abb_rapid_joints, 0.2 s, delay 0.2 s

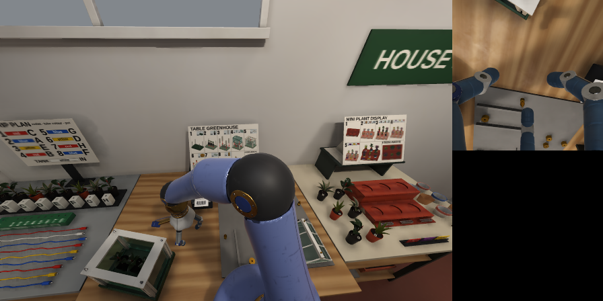R joints -31 18 16 117 -12 44 70, 353 270 182, 6 -2 -100, 96 -27 6, 64, tips 0 -48 147, 31 18 147, -32 18 147. Torso joints 585. Base. Camera 27 143 806, 81 -8 -58, -9 -100 0
MoveAbsJ [-30.7,18.1,16.0,117.3,-11.6,44.2,69.6], vmax, fine, tool0;
g_MoveTo 64.4;
Set_thumb [0.0,-47.7,146.6];
Set_index [31.1,17.8,146.8];
Set_middle [-32.2,18.4,147.0];
Set_torso [584.8];
Set_base [0.0,0.0,0.0];

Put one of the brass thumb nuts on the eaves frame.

MoveAbsJ [-16.0,18.4,15.7,121.7,-11.5,39.2,55.6], vmax, fine, tool0;
g_MoveTo 42.2;
Set_thumb [0.0,-33.2,146.6];
Set_index [24.6,13.9,146.8];
Set_middle [-23.1,13.0,146.5];
Set_base [0.0,-0.2,0.0];
